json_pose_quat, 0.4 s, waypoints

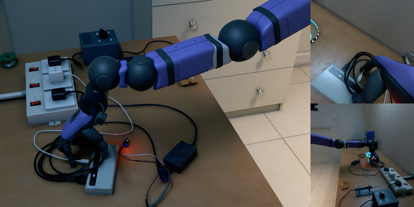R 601 -425 782, -10 24 -97, 52 -82 -26, 65, tips 13 8 122, 24 87 123, 6 88 123, -9 31 79, -18 32 70. Base. Camera 1156 137 1515, -67 -44 -60, -54 84 0
{"arm": {"position": [0.601, -0.425, 0.782], "rotation": [0.129, -0.953, -0.275, 0.018], "gripper": 0.065, "thumb": [0.013, 0.008, 0.122], "index": [0.024, 0.087, 0.123], "middle": [0.006, 0.088, 0.123], "ring": [-0.009, 0.031, 0.079], "little": [-0.018, 0.032, 0.070]}, "base": [0.000, 0.000, 0.000]}

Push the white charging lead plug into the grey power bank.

{"arm": {"position": [0.600, -0.422, 0.780], "rotation": [0.112, -0.955, -0.273, 0.030], "gripper": 0.064, "thumb": [0.016, 0.008, 0.122], "ring": [-0.009, 0.032, 0.077], "little": [-0.018, 0.033, 0.071]}}
